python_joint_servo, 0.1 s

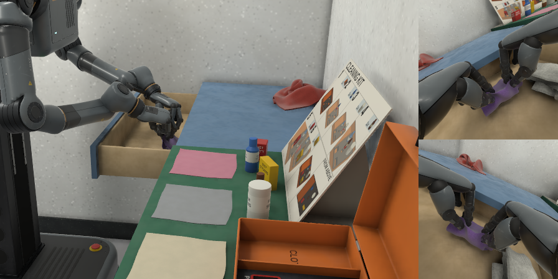R joints 7 24 -68 102 -34 -52 91, 422 70 744, 20 32 -93, 97 6 23, 0, tips 18 37 123, 24 53 126, 6 52 122, -14 42 56. L joints -20 37 -32 119 9 -28 33, 424 135 742, 15 -35 -93, -95 22 -23, 0, tips 17 -39 124, 24 -55 126, 6 -55 123, -14 -43 56. Torso joints 653. Base. Camera 683 -1485 1336, -7 93 -36, 100 9 3
right.servo_j([0.129, 0.425, -1.195, 1.783, -0.586, -0.914, 1.583])
right.gripper.move(0.000)
right.move_thumb(0.018, 0.037, 0.123)
right.move_index(0.024, 0.053, 0.126)
right.move_middle(0.006, 0.052, 0.122)
right.move_ring(-0.014, 0.042, 0.056)
left.servo_j([-0.352, 0.648, -0.567, 2.075, 0.162, -0.490, 0.577])
left.gripper.move(0.000)
left.move_thumb(0.017, -0.039, 0.124)
left.move_index(0.024, -0.055, 0.126)
left.move_middle(0.006, -0.055, 0.123)
left.move_ring(-0.014, -0.043, 0.056)
torso.move(0.653)
base.move(0.000, 0.000, 0.000)

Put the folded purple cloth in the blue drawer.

right.servo_j([0.124, 0.426, -1.194, 1.822, -0.437, -0.959, 1.518])
right.move_thumb(0.022, 0.069, 0.107)
right.move_index(0.022, 0.031, 0.116)
right.move_middle(0.006, 0.042, 0.116)
right.move_ring(-0.013, 0.042, 0.056)
left.servo_j([-0.325, 0.696, -0.590, 2.104, 0.240, -0.607, 0.609])
left.move_thumb(0.022, -0.073, 0.106)
left.move_index(0.022, -0.031, 0.116)
left.move_middle(0.006, -0.045, 0.117)
left.move_ring(-0.013, -0.042, 0.057)
